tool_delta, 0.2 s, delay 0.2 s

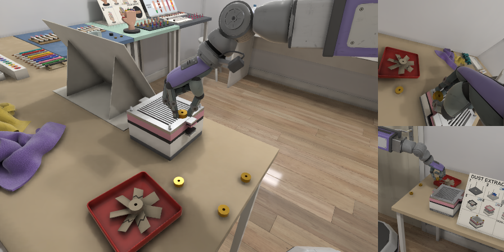R -4 300 477, 1 100 1, -100 1 -4, 17, tips 15 29 122, 24 62 123, 6 61 123, -8 28 64, -17 31 57. Base. Camera 1216, 3 58 81, 100 -5 0

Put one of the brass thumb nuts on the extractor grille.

R500512497499501425485t502522492i498490497m500491496r500500499l500500501
